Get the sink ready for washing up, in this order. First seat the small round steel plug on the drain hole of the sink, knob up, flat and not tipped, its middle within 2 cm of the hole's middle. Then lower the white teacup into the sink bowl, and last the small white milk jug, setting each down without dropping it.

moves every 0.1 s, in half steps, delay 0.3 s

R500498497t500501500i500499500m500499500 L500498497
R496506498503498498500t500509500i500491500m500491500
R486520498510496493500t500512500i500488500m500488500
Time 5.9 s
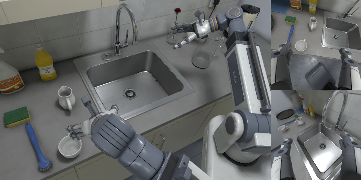C550 R562631444414551506511508599126t500425646i512574647m488574647e614607416 L486636334473575560582486555126t500575645i512426647m488426647e523599286

R476536498516494488500t500511500i500489500m500489500
R469550499521492484500t500508499i500490499m500490499
R462562499525488481500t500507500i500489500m500489500
R453574498529486475500t500506500i500489500m500489500
R448580497532484473500t500506500i500488500m500488500
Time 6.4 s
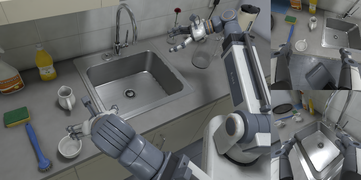C550 R558639444418557507507497600104t500438646i512560647m488560647e609610415 L486636334472575560582486555126t500575645i512426647m488426647e523599286

R446582496535482473500t500507500i500489500m500489500
R448582494535482473500t500508500i500489500m500489500
R447582493535482471500t500508500i500488500m500488500
R442578494537480469500t500508500i500488500m500488500
R438574494538480471500t500509500i500488500m500488500
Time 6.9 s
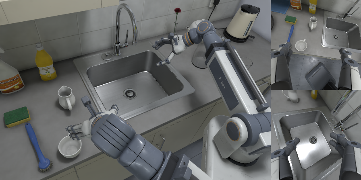C550 R544662444432572515487468594078t500448646i512543647m488543647e592621410 L486636334472575560582486555126t500575645i512426647m488426647e523599286

R430566498540480470500t500509500i500488500m500488500
R425556504539480468500t500510500i500495500m500495500
R420544511539478468500t500512500i500494500m500494500
R416532519539478465500t500512500
R415522530538478464500t500502500i500498500m500498500
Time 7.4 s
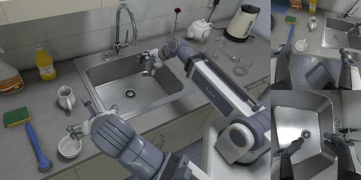C550 R526682444451581532458446573049t500461646i512527647m488527647e569632403 L486636334472575560582486555126t500575645i512426647m488426647e523599286

R413514541536478465500t500507498i500493498m500493498
R416506551532478466500t500505500i500499500m500499500
R422500559528478464500t500507499i500496499m500496499
R430494570525478463500t500511497i500494498m500494498
R438492577522476466500t500501500i500502500m500502500
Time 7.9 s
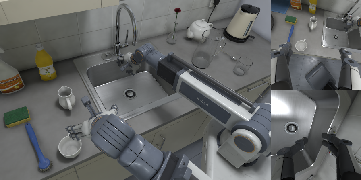C550 R503688455469581550427446542031t500473645i512521646m488521646e539638406 L485636334472575560582486555126t500575645i512426647m488426647e523599286

R450494583518478471500
R461496585515478473500
R473500576512482476500
R482508562509484483500
R491514542506490491500
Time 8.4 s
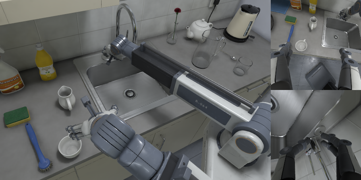C550 R487687477482578560407467515029t500476645i512523646m488523646e517639422 L485636334473575560582486555126t500575645i512426647m488426647e523599286

R499514521504494495500
R500510507
R500504500
R500500500
hold
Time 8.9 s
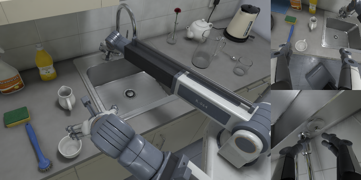C550 R484691487485577562403476506030t500476645i512523646m488523646e512643431 L485636334473575560582486555126t500575645i512426647m488426647e523599286

R502498499
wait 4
R502494496
hold
hold
hold
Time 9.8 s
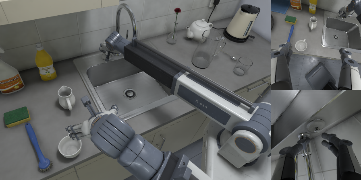C550 R484691487484577562403476506030t500476645i512523646m488523646e512643431 L485636334473575560582486555126t500575645i512426647m488426647e523599286

R494496509
R486500518
R485510519503500500500
R488520514
R495522506
R498518501
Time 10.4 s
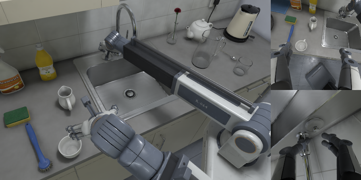C550 R482692490484576563403476506030t500476645i512523646m488523646e510644434 L485636334473575560582486555126t500575645i512426647m488426647e523599286

R502508499
hold
hold
R502498499
R502504499
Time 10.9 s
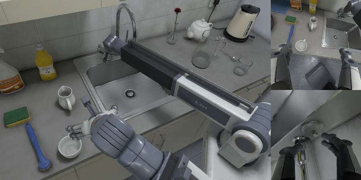C550 R481697491484576563403476505030t500476645i512523646m488523646e509648435 L485636334473575560582486555126t500575645i512426647m488426647e523599286

R502508499
R502508499
R502508499
R500508497
R500506497
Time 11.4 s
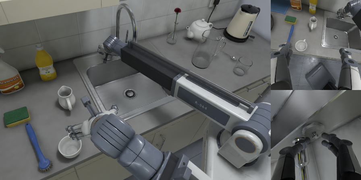C550 R481699491484576563403476505030t500476645i512523646m488523646e509650435 L485636334473575560582486555126t500575645i512426647m488426647e523599286

R502496499
Rt500498501
hold
hold
hold
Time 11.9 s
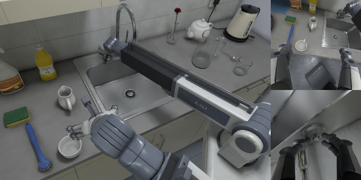C550 R481700492485576563403476505030t500476645i512523646m488523646e509651435 L485636334473575560582486555126t500575645i512426647m488426647e523599286

hold
hold
Rt500504500i500497500m500497500
Rt500505500i500496500m500496500
Rt500505500
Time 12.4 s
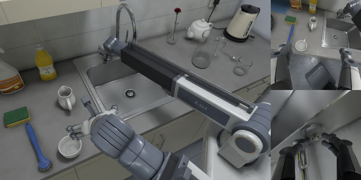C550 R481700491484576563403476505030t500476646i512523646m488523646e509651435 L485636334473575560582486555126t500575645i512426647m488426647e523599286

R500496500t500505500i500496500m500496500
Rt500505500i500496500m500496500
Rt500505500i500496500m500496500
Rt500505500i500496501m500496501
Rt500500499i500501500m500496500
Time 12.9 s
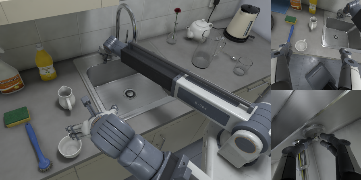C550 R481700492484576563403476505019t500482646i512518646m488518646e509651435 L485636334473575560582486555126t500575645i512426647m488426647e523599286

Rt500499499m500495500
Rm500495500
Rm500495500
Rm500495500
Rm500495500
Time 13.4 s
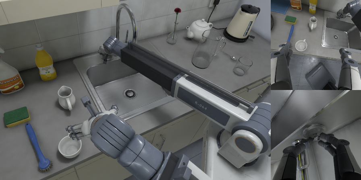C550 R481700492484576563403476505015t500483645i512519647m488512647e509651435 L485636334473575560582486555126t500575645i512426647m488426647e523599286

Rt500499500m500495500
Rt500502500i500498500m500498499
Rt500506498i500495499m500497498
Rm500497498
hold
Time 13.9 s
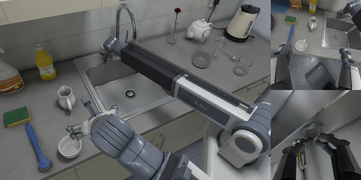C550 R481700492484576563403476505013t500483645i512518646m488506647e509651435 L485636334473575560582486555126t500575645i512426647m488426647e523599286

Rt500505498i500495498
Rt500506498i500494498m500497499
Rt500507498i500493498
R502494499i500493498m500497499
R502484496t500507498i500492498
R502472489t500507497i500490497m500498499
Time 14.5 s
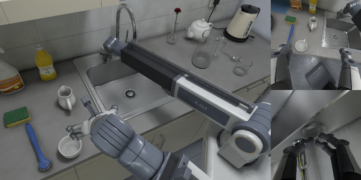C550 R481700492484576563403476505007t500486644i512517646m488504645e509651435 L485636334473575560582486555126t500575645i512426647m488426647e523599286

R501464472501496502500t500508497
R502464453500490500500i500489496
R508474431500484500500m500497499
R517486414500478500500
R536500412500472500500
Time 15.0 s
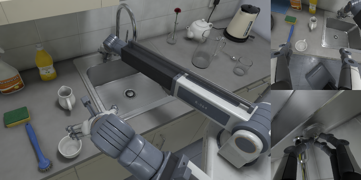C550 R481694488483575563403475503005t500487644i512518647m488501644e510645430 L485636334473575560582486555126t500575645i512426647m488426647e523599286

R551510418500468500500t500508497i500488496
R559520435500464500500m500498499
R558530451500464500500t500509497i500487496
R555540466500464500500
R551544474498464501500m500498499
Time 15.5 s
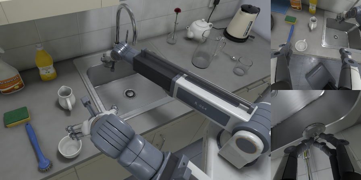C550 R489694466468575557405475479004t500487644i512518647m488499643e529646413 L485636334473575560582486555126t500575645i512426647m488426647e523599286

R549546482498462501500t500509496i500486495
R549550488500462500500
R550552492500462500500
R549552495500464500500
R546552498500464500500
